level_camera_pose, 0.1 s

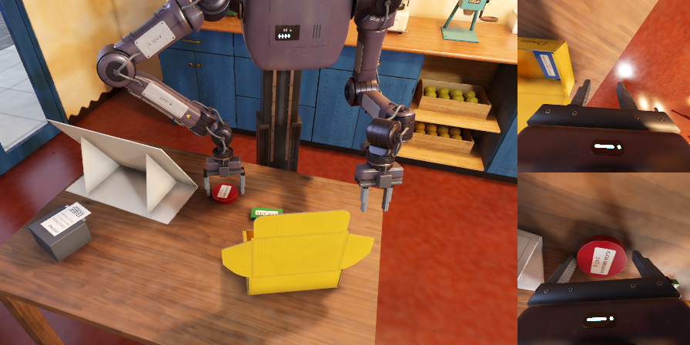R -109 825 907, 2 98 -21, 99 0 10, 106. L 318 682 690, 3 97 -26, 100 0 9, 48. Base. Camera 844, 0 63 77, 100 -1 0
R473706477502598479599500510106 L579670422503597474600500509048 B500500500

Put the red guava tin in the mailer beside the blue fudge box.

R473707477
